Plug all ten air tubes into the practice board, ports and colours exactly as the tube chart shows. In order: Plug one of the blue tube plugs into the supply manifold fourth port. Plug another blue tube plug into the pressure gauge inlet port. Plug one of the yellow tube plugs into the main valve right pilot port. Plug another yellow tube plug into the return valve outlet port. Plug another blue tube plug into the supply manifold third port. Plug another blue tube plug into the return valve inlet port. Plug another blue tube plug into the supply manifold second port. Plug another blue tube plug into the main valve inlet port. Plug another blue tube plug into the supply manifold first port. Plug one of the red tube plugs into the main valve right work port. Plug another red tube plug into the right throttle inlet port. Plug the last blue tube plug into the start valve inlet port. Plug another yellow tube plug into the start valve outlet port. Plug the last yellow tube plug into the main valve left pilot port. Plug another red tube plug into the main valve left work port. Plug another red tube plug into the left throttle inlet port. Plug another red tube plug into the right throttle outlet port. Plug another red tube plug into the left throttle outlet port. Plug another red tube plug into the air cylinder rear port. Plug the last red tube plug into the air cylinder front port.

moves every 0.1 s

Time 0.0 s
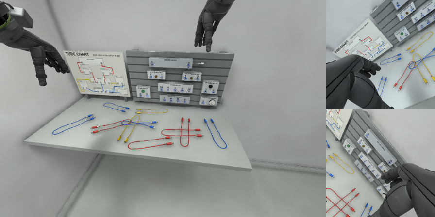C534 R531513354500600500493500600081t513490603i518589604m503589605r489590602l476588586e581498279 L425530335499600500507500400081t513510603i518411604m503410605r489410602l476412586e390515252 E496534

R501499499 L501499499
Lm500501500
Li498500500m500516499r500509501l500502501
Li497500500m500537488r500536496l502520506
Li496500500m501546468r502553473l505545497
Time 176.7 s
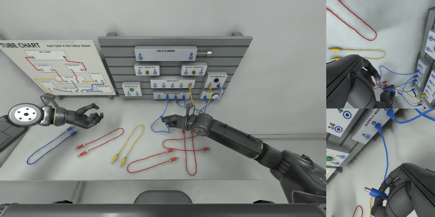C551 R500623333401511504511574566002t514529590i515548591m505538553r491536547l482535543e602601271 L441597325588497547494400505015t514479591i514441592m505463562r491466555l482467550e377574233 E500552

R516490528477516519500
R515490529477516519500
R514491529477516519500e498498507
R514491530476515519500e496498509
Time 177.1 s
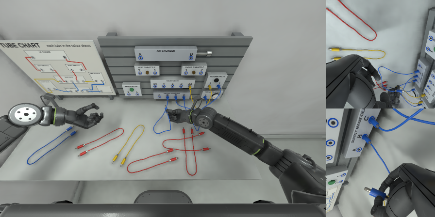C551 R505620343402494521503590543002t514529590i515548591m505538553r491536547l482535543e601600272 L441597325588497547494400505015t514479591i514441592m505463562r491466555l482467550e377574233 E500552

R513491532476514519500e494498510
R512492533476514519500
R510492533476514519500
R509492535478513518500
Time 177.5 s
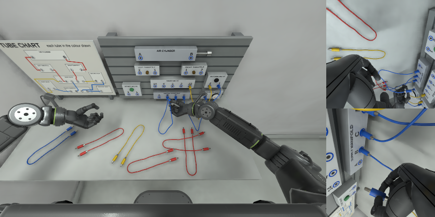C551 R509617355410482539488598517002t514529590i515548591m505538553r491536547l482535543e599600275 L441597325588497547494400505015t514479591i514441592m505463562r491466555l482467550e377574233 E500552

R508493536480511515500
R507494538486507511500
R505493537491504507500
R503495526496502503500
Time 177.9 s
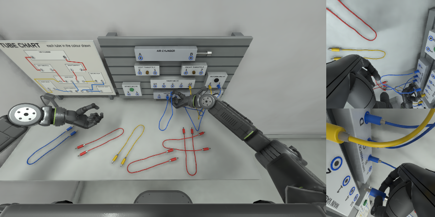C551 R511615367417478551475597501002t514529590i515548591m505538553r491536547l482535543e593601281 L441597325588497547494400505015t514479591i514441592m505463562r491466555l482467550e377574233 E500552

R501496514
hold
hold
hold
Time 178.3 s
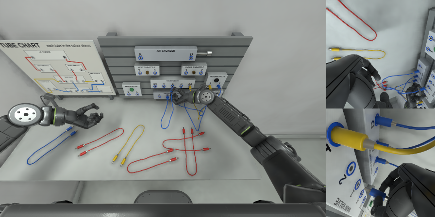C551 R511614371418478552474597500002t514529590i515548591m505538553r491536547l482535543e591600283 L441597325588497547494400505015t514479591i514441592m505463562r491466555l482467550e377574233 E500552

hold
R502500502
R503500505
R503500507
R503500506
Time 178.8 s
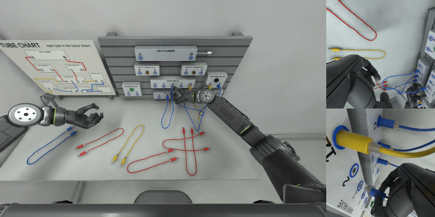C551 R512614373418478552474597500002t514529590i515548591m505538553r491536547l482535543e590600284 L441597325588497547494400505015t514479591i514441592m505463562r491466555l482467550e377574233 E500552

R502500504
R501500501
hold
hold
R500499500
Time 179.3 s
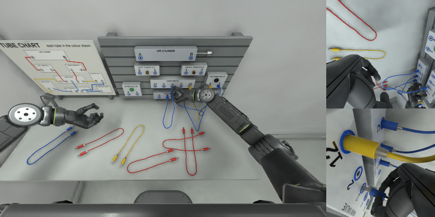C551 R512615374418478552474597500002t514529590i515548591m505538553r491536547l482535543e590600284 L441597325588497547494400505015t514479591i514441592m505463562r491466555l482467550e377574233 E500552

hold
R500499502
R501499503
R503499503
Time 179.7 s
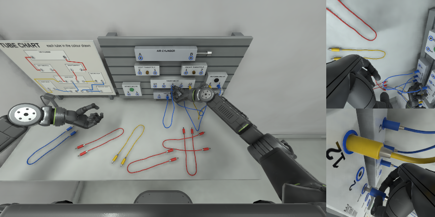C551 R512615375418478552474597500002t514529590i515548591m505538553r491536547l482535543e589600285 L441597325588497547494400505015t514479591i514441592m505463562r491466555l482467550e377574233 E500552

R505499503
hold
Rt502515492i503485491
hold
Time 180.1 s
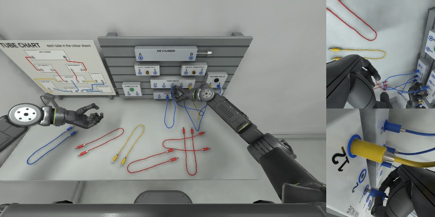C551 R513615375417478552474597500002t514529590i515548592m505538553r491536547l482535543e589600285 L441597325588497547494400505015t514479591i514441592m505463562r491466555l482467550e377574233 E500552

hold
Rt503519489i504481487
R503498501t503520488i504480486
R503498502
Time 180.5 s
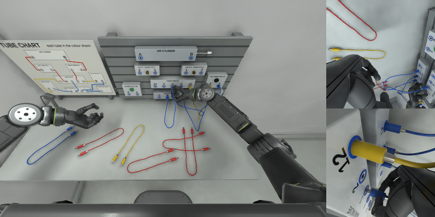C551 R513615375417478552474597500001t514529590i515548592m505538553r491536547l482535543e589600285 L441597325588497547494400505015t514479591i514441592m505463562r491466555l482467550e377574233 E500552

R503498504
R502498505
R502498506
R502498506
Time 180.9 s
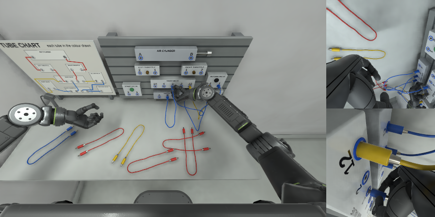C551 R513615377417478552474597500001t513530590i515549592m505538553r491536547l482535543e588599286 L441597325588497547494400505015t514479591i514441592m505463562r491466555l482467550e377574233 E500552

R502498507
R502498508
R502497509
hold
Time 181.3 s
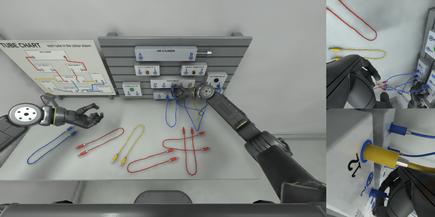C551 R513615379417478552474597499001t512530590i515549592m505538553r491536547l482535543e587599287 L441597325588497547494400505015t514479591i514441592m505463562r491466555l482467550e377574234 E500552

hold
hold
hold
R502498501t505518489i504480486m500500499
R502498499t504514493i503484490l500500499
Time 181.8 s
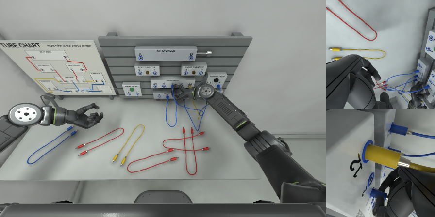C551 R513615379417478552474597499001t512530590i515549593m505538553r491536547l482535543e587599288 L441597325588497547494400505015t514479591i514441592m505463562r491466555l482467550e377574234 E500552

R502498498t504511494i503487492
Rt503509496i502488494
Rt503508497i502490495
Rt502507497i502491495
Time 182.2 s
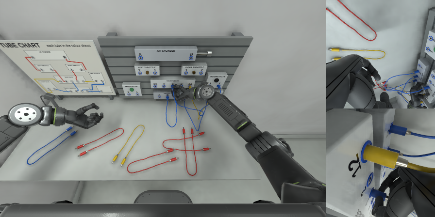C551 R514615378418478552474597500002t513529590i515549593m505538552r491536546l481535542e588599286 L441597325588497547494400505015t514479591i514441592m505463562r491466555l482467550e377574233 E500552

Rt502506498i502492496
hold
Rt501504498i500494497m500500501r500500501l500500501 L489505497506501506500
R501498500t501499500i500500498m500499505r501498502l500500502 L469515495515502517500
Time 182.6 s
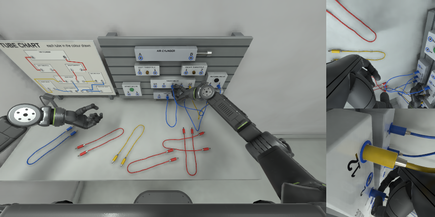C551 R514614378418478552474597500002t514529591i515549593m505537553r491536547l481535543e588599286 L439598325588498547497400502015t514479591i514441592m505463562r491466555l482467550e377574233 E500552

Rt500494500i499507499m500499507r500499504l501498506 L448523492523504527500
R500498499500500500500t500492501i499509499m500501507r500499505l501499504 L434528490527505533500
R503500494t500493501i498508500m500500505 L427529488526506535500
R509502486t500496500i499504500m500500503l500500501 L425528487524506537500
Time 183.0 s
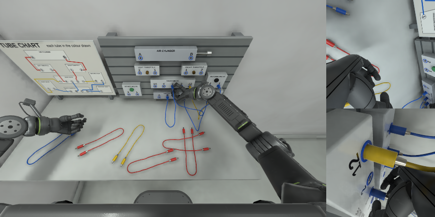C551 R514614377418478552474597500014t514521591i514558592m505537561r492534552l482534547e588599286 L419607322589516544529408474015t514479591i514441592m505463562r491466555l482467550e381581221 E500552

R516504478t500499499i500501500r500500502l500500502 L425528487521507538500
R520504472 L426527487519508540500e510507477
R523504461502498498500r500500502e534500470 L427529489517508542500e507503482
R527503447506496495500r500500502e543495460 L430531490515509544500e506501486
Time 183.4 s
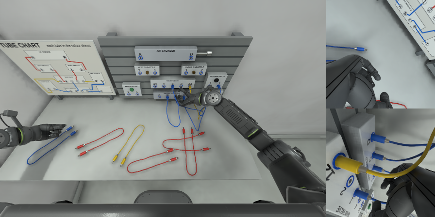C551 R520616368417479552475597500015t514521590i514559592m505537562r492534554l482534549e595600279 L394617318579544542561436453015t514479591i514441592m505463562r491466555l482467550e385584213 E500552

R532500435511492491500l500500501e551488452 L436534493513509546500e505502490
R536496429516489488500 L446538495510509547500e504503494
R541488430520485484500 L460543499507509547500
R546480436523482481500l501499500 L475549505504508547500
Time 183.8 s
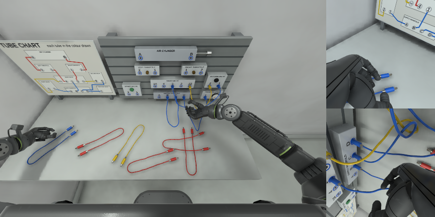C551 R532614346409483539489598515015t514521590i514559592m505537562r492534555l482533550e612595264 L376631317553574542577478440015t514479591i514441592m505463562r491466555l482467550e386585211 E500552

R551471445525480479500 L488543509502507538500
R556464454526478478500 L496528508502504525500
R562460462526477479500 L500513504501502512500
R566461467524477480500
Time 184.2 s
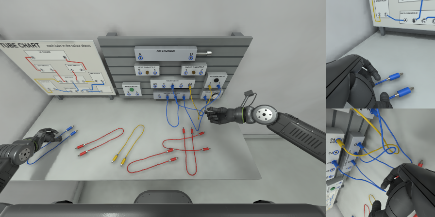C551 R550604331401499515505591541015t514521590i514559592m505537562r492534555l482533550e627576250 L374641319534585540577500436015t514479591i514441592m505463562r491466555l482467550e388590213 E500552

R556467475519481485500
R535478485512487491500
R516489494
R505495498503497499500
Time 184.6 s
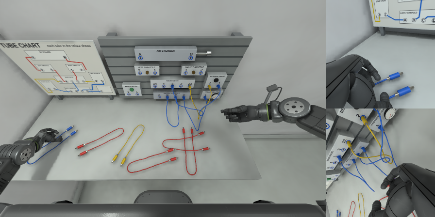C551 R562598326400509502508584554015t514521590i514559592m505537562r492534555l482533550e632557244 L374641320533585540577500436015t514479591i514441592m505463562r491466555l482467550e389591213 E500552

L500499500
R501499499
hold
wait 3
L499500499
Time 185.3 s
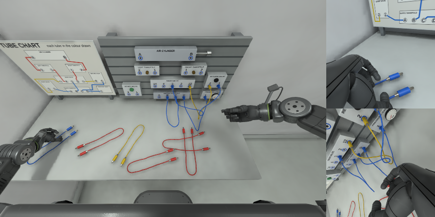C551 R562598326400509501508584554015t514521590i514559592m505537562r492534555l482533550e632556244 L374641320533585540577500436015t514479591i514441592m505463562r491466555l482467550e389591213 E500552

hold
hold
hold
L506503506t501497500i500503500
L512508513t500498499i500502499
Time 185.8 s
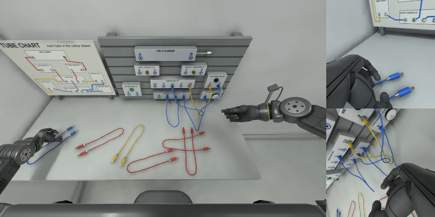C551 R562598326400509501508583554015t514521590i514559592m505537562r492534555l482533550e632556244 L374641320533585540577500437014t514479591i514442592m505463562r491466555l482467550e389591214 E500552

L516513517t500496499i500504499m500500497r500500498l500500498
L516517517501501500500t500501500i500501500m500501500r500500501l501500500
L513520514t500499499i500503499m500500499r500500499l500500499
L510522510t500500501i500500501m500500502r500500501l500500501
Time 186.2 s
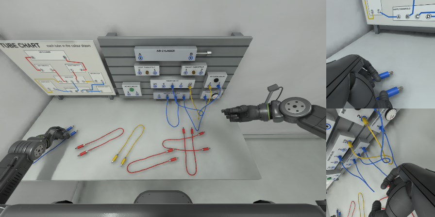C551 R562598326400509501508584554015t514521590i514559592m505537562r492534555l482533550e632556244 L378646325533585541577500436010t514477590i515445591m505464561r491466555l482467549e391597218 E500552

L506520505t500499500i500502500m500500501
L504517502i500499501m500500501
hold
Li500499500
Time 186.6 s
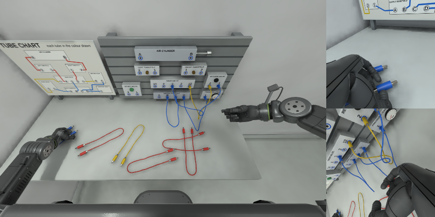C551 R562598325400509501508584554015t514521590i514559592m505537562r492534555l482533550e632556244 L380652327533585541577501436009t514476590i515445592m505464562r491466555l482467550e393600221 E500552

L500501499
hold
hold
Lt500498500i500502500
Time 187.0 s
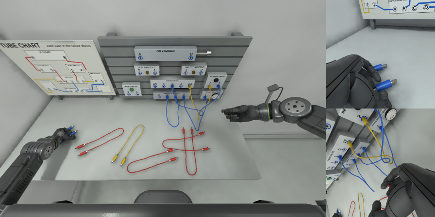C551 R562598326400509501508584554015t514521590i514559592m505537562r492534555l482533550e632556244 L380653327533585541577501436009t514476590i515445592m505464562r491466555l482467550e393600221 E500552

Lt500495500i500505500
hold
Li501505500
Lt500503500i500505500
